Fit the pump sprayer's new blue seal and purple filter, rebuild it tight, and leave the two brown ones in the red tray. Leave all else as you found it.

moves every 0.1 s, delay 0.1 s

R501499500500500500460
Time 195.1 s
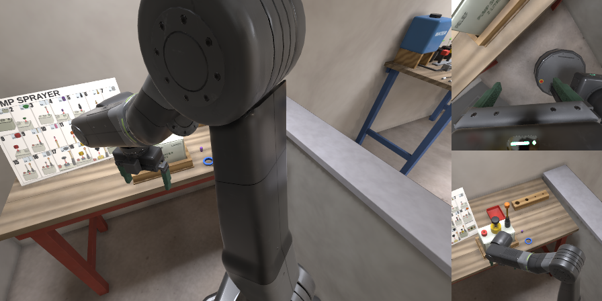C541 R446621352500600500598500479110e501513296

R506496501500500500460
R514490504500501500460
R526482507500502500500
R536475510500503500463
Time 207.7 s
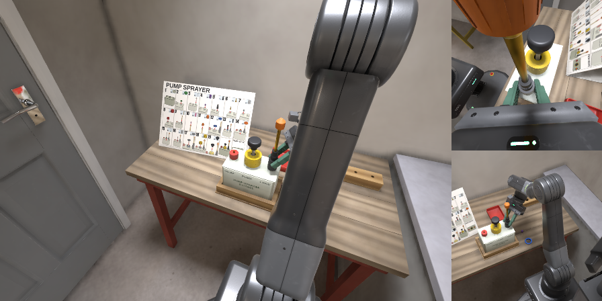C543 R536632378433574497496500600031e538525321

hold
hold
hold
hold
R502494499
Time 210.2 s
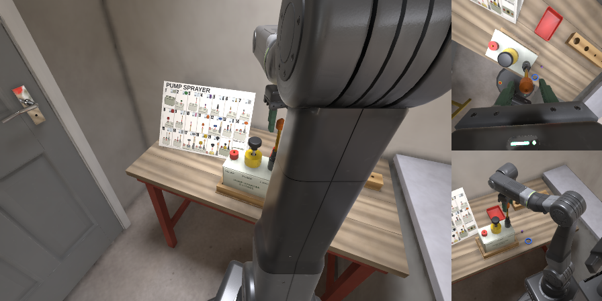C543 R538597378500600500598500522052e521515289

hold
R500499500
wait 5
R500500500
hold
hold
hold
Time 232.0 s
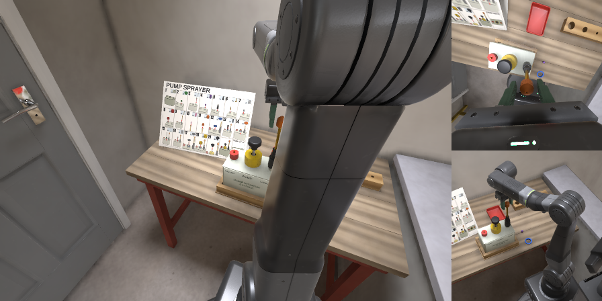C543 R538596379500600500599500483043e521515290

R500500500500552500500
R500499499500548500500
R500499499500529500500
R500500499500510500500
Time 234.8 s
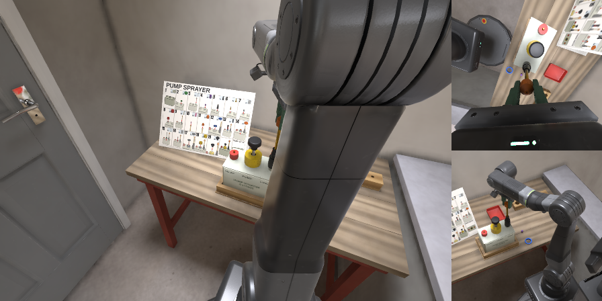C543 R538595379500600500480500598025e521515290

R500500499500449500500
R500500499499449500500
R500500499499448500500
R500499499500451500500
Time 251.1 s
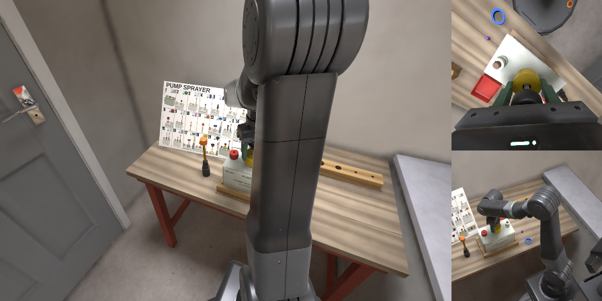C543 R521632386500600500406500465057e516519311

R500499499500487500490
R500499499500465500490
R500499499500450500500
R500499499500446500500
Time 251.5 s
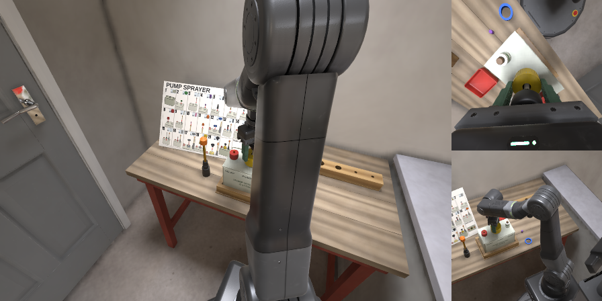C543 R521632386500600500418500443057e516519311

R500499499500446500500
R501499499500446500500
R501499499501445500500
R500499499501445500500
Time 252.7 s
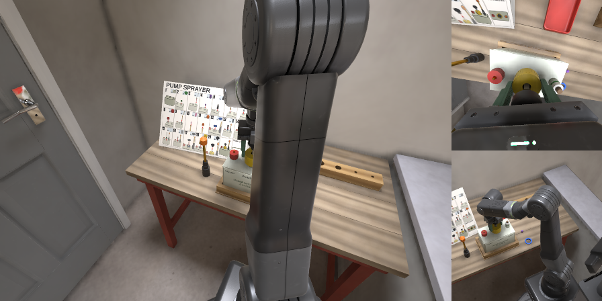C543 R522632385500600500600500498057e516519310

R500499499500445500500
R500499499500445501500
R500499499500445501500
R500499499500445500500
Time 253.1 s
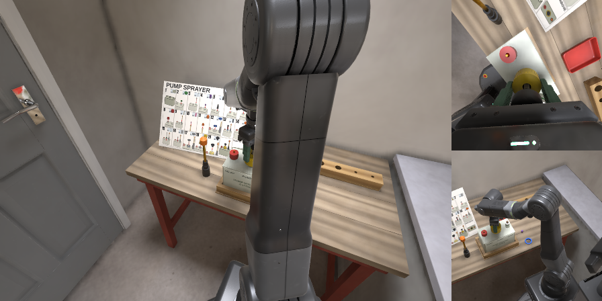C543 R522632385500600500569500573057e516519310

R500499499500446500500
R500499499500446500500
R500499499500445500500
R500499499500445500500
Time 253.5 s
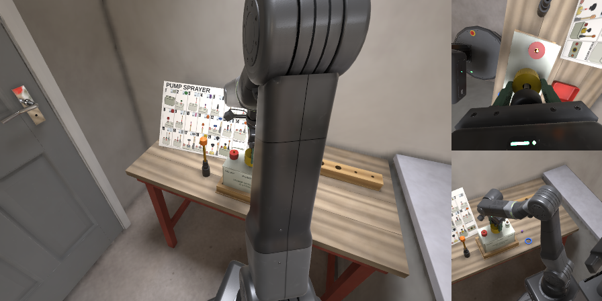C543 R522632385500600500492500600057e516519310

R500499499500445500500
R500499499500445500500
R500499499500446500500
R500499499500446500500
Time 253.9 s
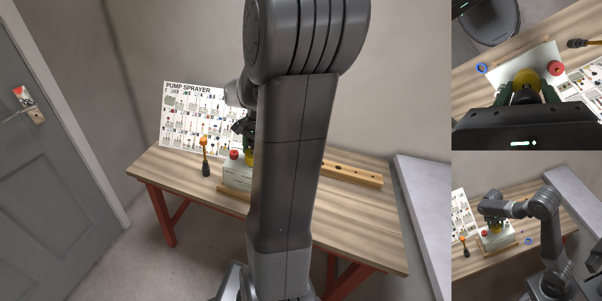C543 R522631386500600500420500561057e517519310

R500499499500458500500
R500499499500480500500
R500499499500495500500
hold
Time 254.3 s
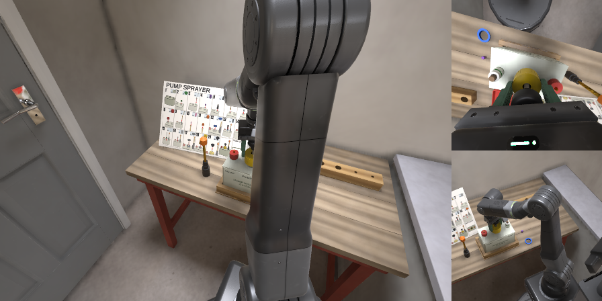C543 R522631386500600500400500506057e517519310

hold
R500499499500500500516
hold
hold
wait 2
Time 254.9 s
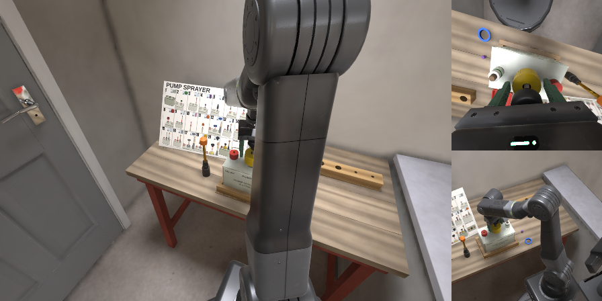C543 R521631385500600500400500506073e517519310

hold
R501500499500512500500
R501500499500535500500
R500500499500550500500
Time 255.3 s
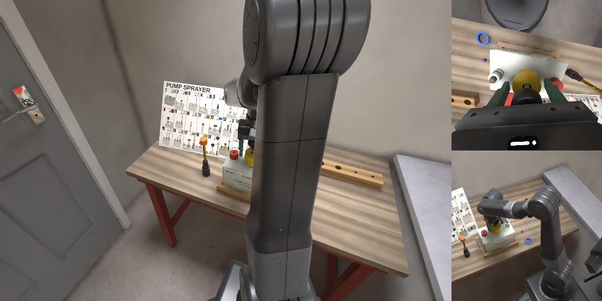C543 R522631385500600500402500521073e517519310

R500499500500554500500
R500499500500554500500
R500500499500554500500
R500500499500555500500
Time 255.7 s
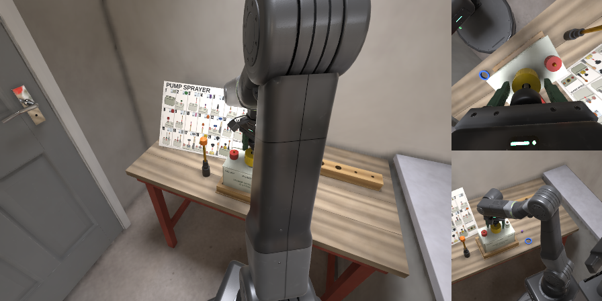C543 R521631386500600500449500586073e517519310

R501499499500555500500
R501499499500554500500
R500499499500554500500
R500500499500555500500
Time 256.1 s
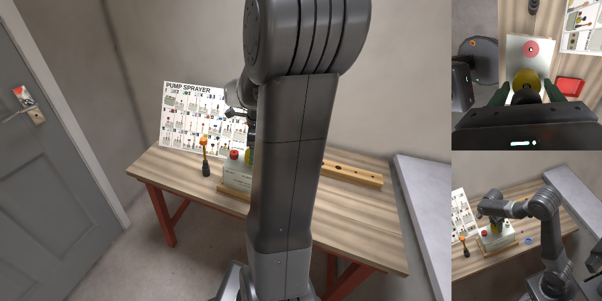C543 R522631385500600500529500596073e517519310

R500500499500555500500
R500499500500555500500
R500499500500554501500
R500500499500554501500
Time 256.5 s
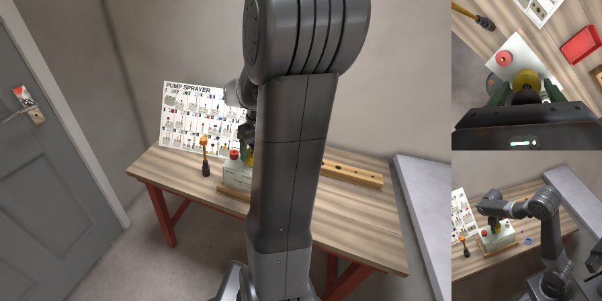C543 R521631386500600500591500542073e516519310

R501500499500555500500
R501499499500555500500
R500499499500554500500
R500500499500554500500
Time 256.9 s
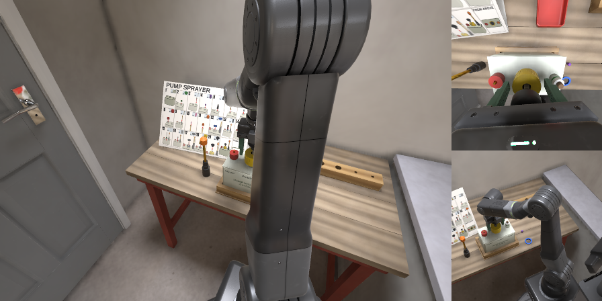C543 R522631385500600500592500461073e517519310

R500500500500555500500
R500499499500555501500
R500499499500554501500
R501500499500554500500
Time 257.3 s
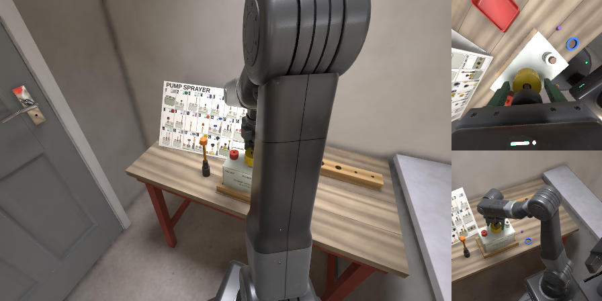C543 R521631385500600500532500405073e517519310

R501500500500555500500
R500499499500555500500
R500499499500554500500
R500500499500554500500
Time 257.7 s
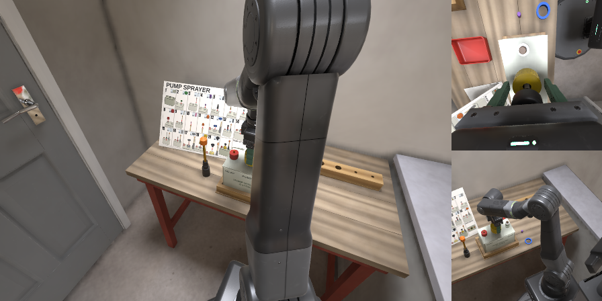C543 R522631385500600500451500413073e517519310

R500500499500555500500
R500499499500542500500
R500499499500520500500
hold
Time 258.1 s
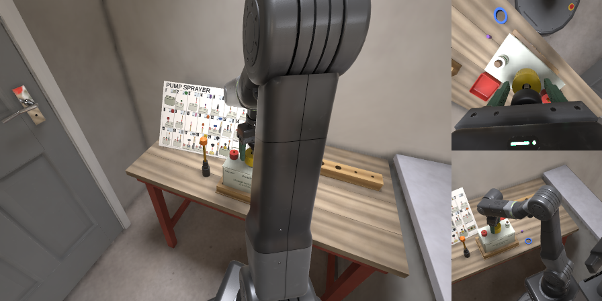C543 R521631385500600500407500463073e517519310

hold
R501500500500499500460
R501500500500499500460
R500499499500500500460
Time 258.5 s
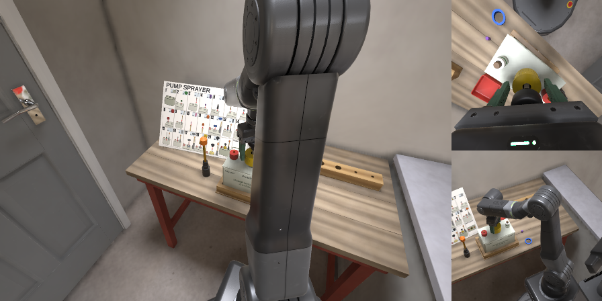C543 R522631386500600500407500464073e517519310

R500499499500500500460
R500499499500500500490
R500499499500500500490
R500499499500487500490
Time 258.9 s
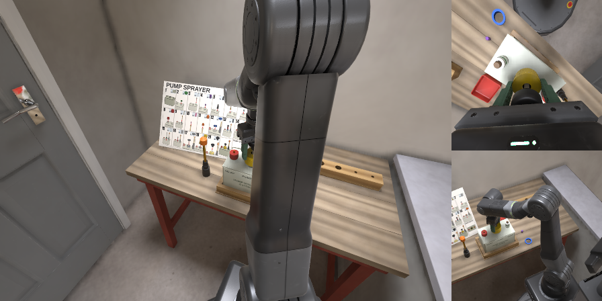C543 R522631386500600500407500465057e517519310

R500499499500465500500
R500499499500451500500
R500499499500446500500
R501499499501445500500
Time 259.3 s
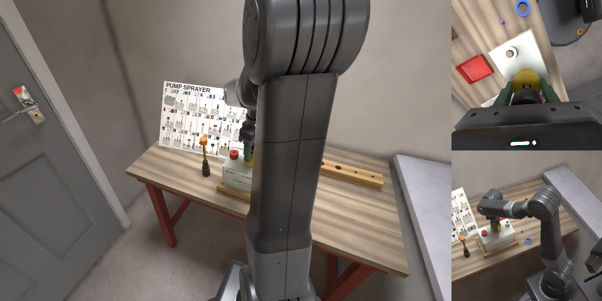C543 R521631385500600500439500421057e516519310

R501499499500446500500
R500499500500446500500
R500499500501445500500
R500499499500445500500
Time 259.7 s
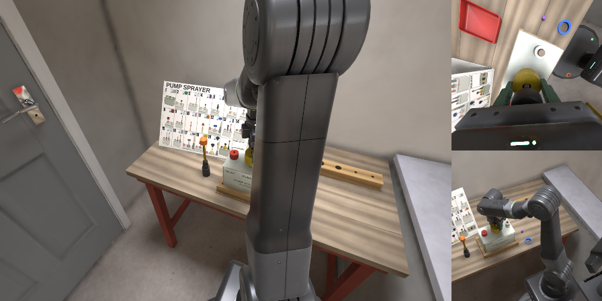C543 R522631386500600500518500402057e516519310

R500499499500445500500
R500499499500445501500
R500499499500446501500
R500499499500446500500
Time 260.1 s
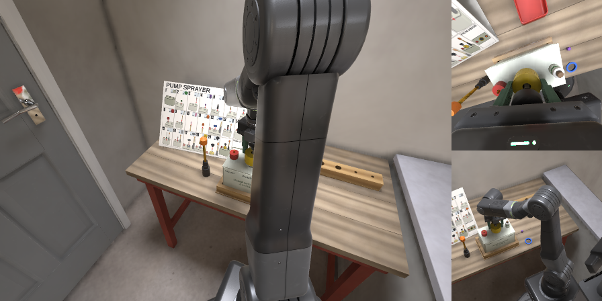C543 R522631385500600500585500448057e516519310

R500499499500445500500
R500499500500445501500
R500499500500445501500
R500499499500446501500
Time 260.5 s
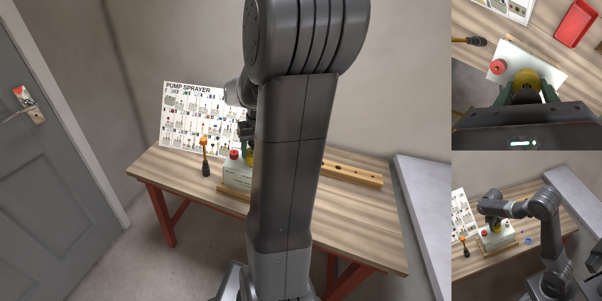C543 R522631386500600500596500529057e516519310

R500499499501446501500
R500499499500445501500
R500499499500445500500
R500499499500445500500
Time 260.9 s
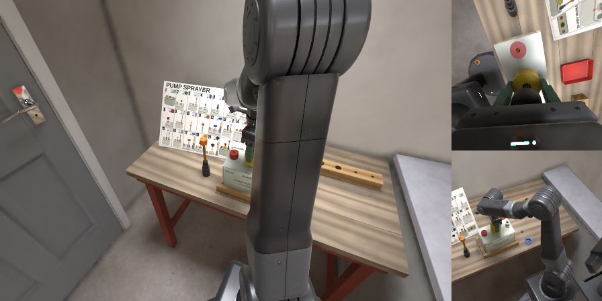C543 R522631386500600500543500590057e517519310

R500499499500445500500
R500499500500446500500
R500499499500446500500
R500499499500445500500
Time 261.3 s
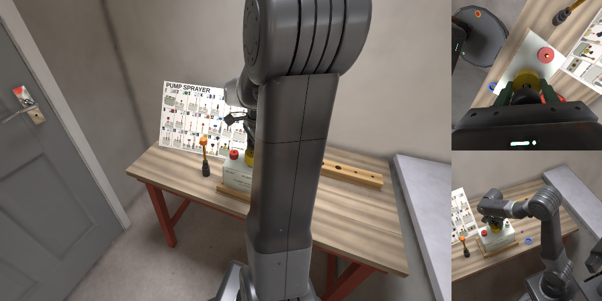C543 R522631386500600500462500592057e517519310

R500499499500445500500
R500499499500445500500
R500499499500445500500
R500499499500458500500
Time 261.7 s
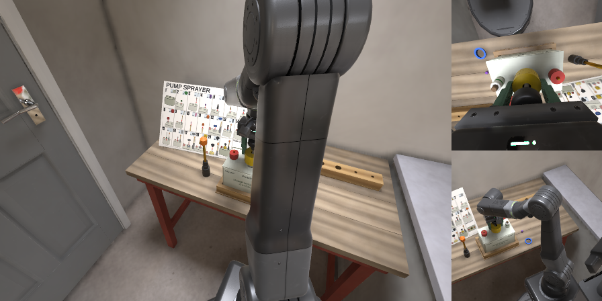C543 R522631386500600500406500533057e517519310

R500499499500480500500
hold
hold
R500499499500500500516
hold
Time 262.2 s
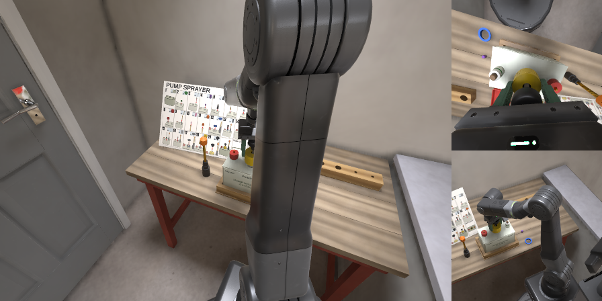C543 R522631386500600500400500505057e517519310

hold
hold
hold
hold
R501500499500504500500
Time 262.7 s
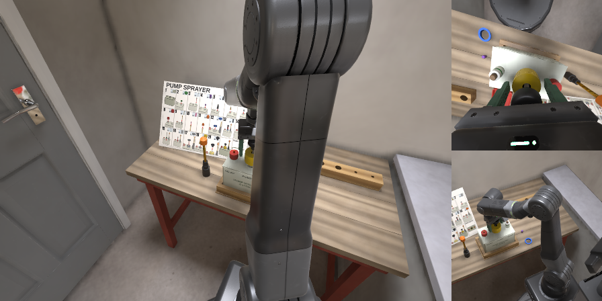C543 R521631386500600500400500505073e517519310

R501500499500522500500
R500500499500541500500
R500499499500549500500
R500499500500551500500
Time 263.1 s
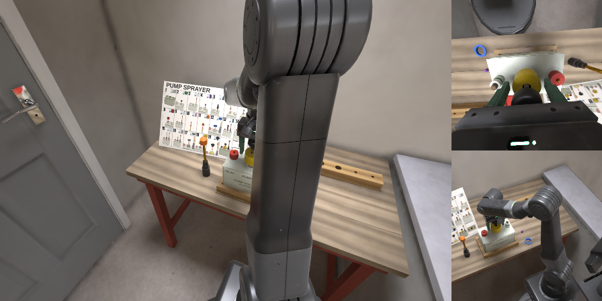C543 R521631385500600500411500546073e517519310

R500499500500551500500
R500500499500551500500
R501500499500551500500
R501499499500550500500
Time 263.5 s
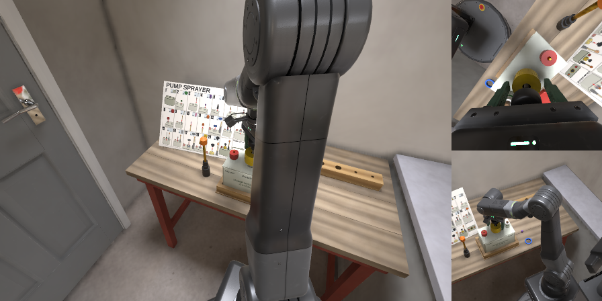C543 R521631385500600500470500595073e517519310

R500499499500550500500
R500500499500551500500
R500500499500551500500
R500499500500551500500
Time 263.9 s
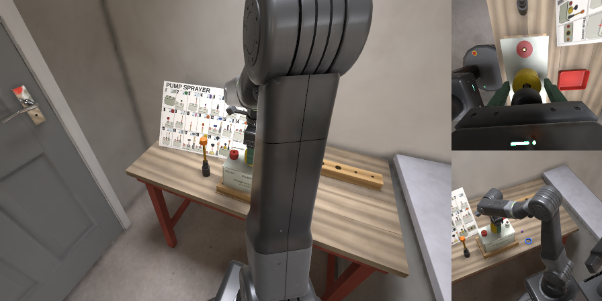C543 R522631385500600500545500589073e517519310

R500499500500551500500
R500500499500547500500
R501500499500529500500
hold
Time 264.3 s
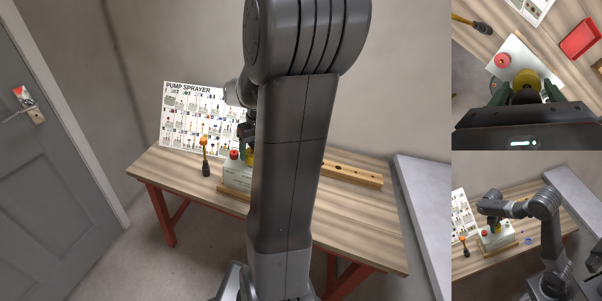C543 R521631385500600500593500538073e517519310

R500499499500501501500
R500499499500500501460
R500499499500500500460
R500500499500500500460
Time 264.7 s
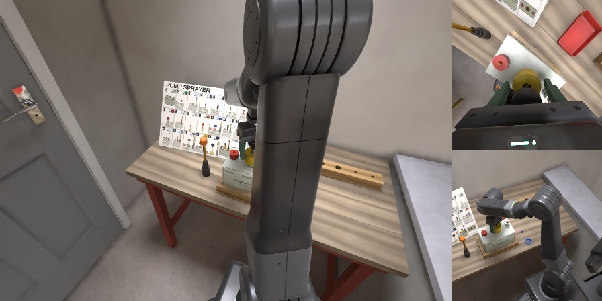C543 R522631386499600500594500534073e517519310

hold
R501500499500500500460
R501499499500500500490
R501499499500496500490
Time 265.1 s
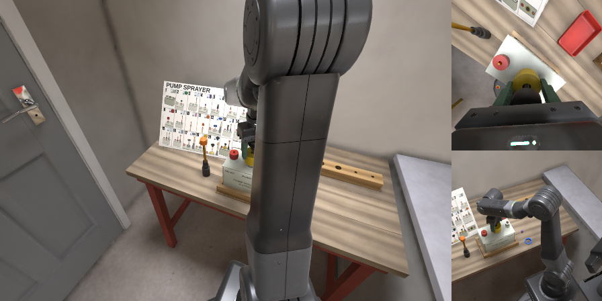C543 R521631385500600500594500534057e517519310

R500499500500478500490
R500499500500459500500
R500499499500451500500
R500499499500450500500
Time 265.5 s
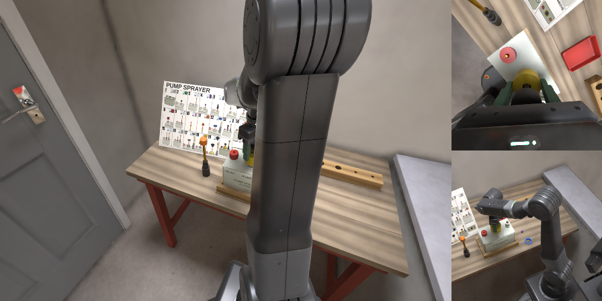C543 R521631386500600500571500570057e517519310

R500499499500449500500
R500499499501449500500
R500499499501449500500
R500499499500449500500
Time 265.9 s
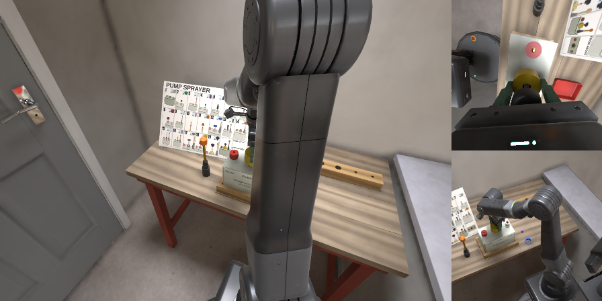C543 R521631385500600500502500600057e517519310

R500499499500449500500
R500499499501449500500
R500499499501449500500
R501499499500449500500
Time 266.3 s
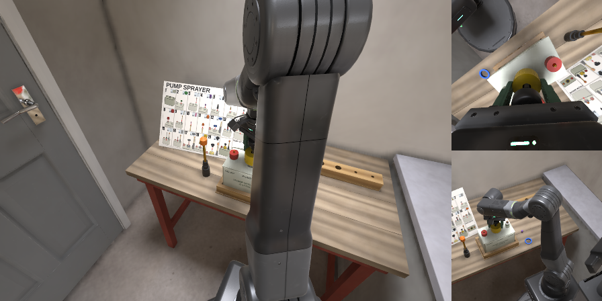C543 R521630385500600500431500572057e517519309

R500499499500450500500
R500499500500453500500
R500499500500471500500
R500500499500490500500
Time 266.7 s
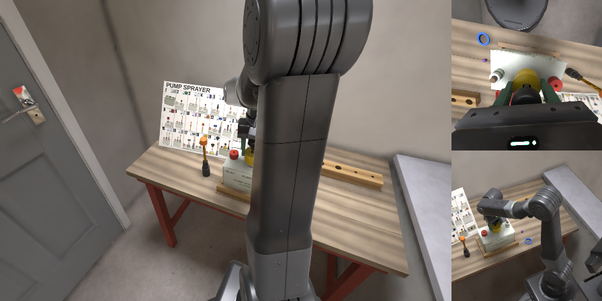C543 R521630386500600500400500509057e517519309

hold
hold
R501499499500500501516
hold
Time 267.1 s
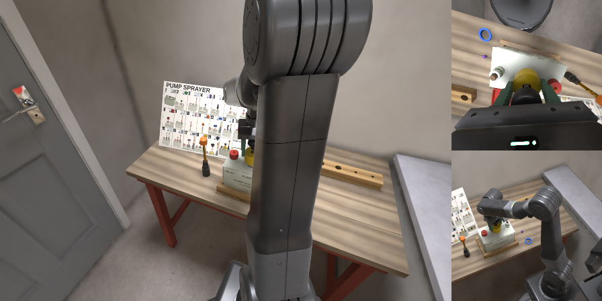C543 R521630385500600500400500505057e517519310

hold
hold
R500498500500500500491
R500489500
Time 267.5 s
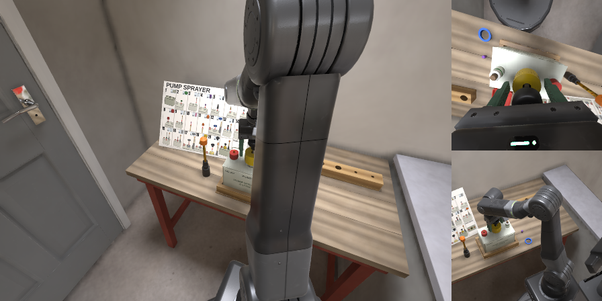C543 R522630385499600500400499505073e517519309

R500480499
R500478499
R500481499
R501487499
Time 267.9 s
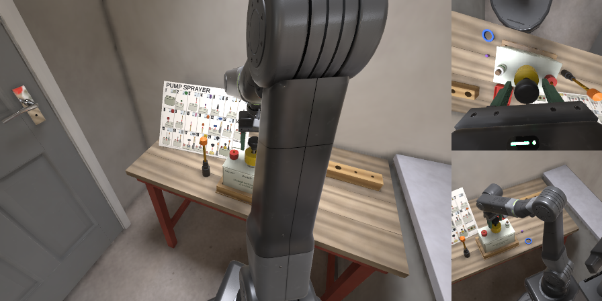C543 R521622386499600500400499505064e517518306

R501493499
R500497500
hold
hold
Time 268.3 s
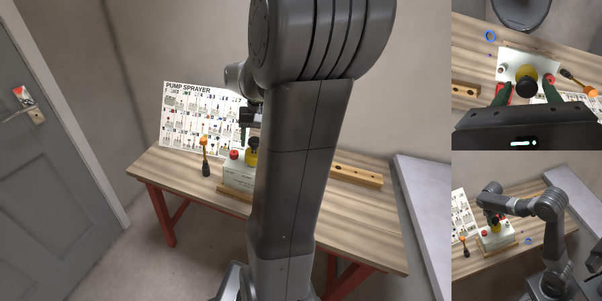C543 R521620386499600500400499505064e518517304

hold
R500499499500501499500
R500499499500501499460
R500499499500500500460
R500499499500500500460
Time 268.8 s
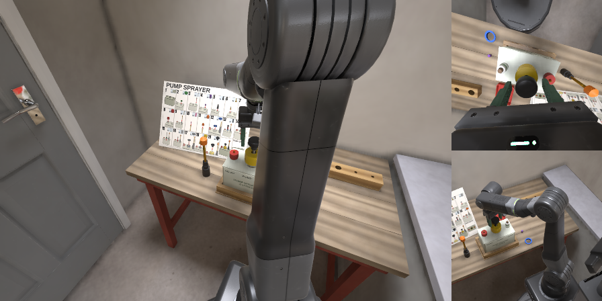C543 R521620386500600500400500506064e517517304

hold
hold
R500500499500500500460
R500499499500500500490
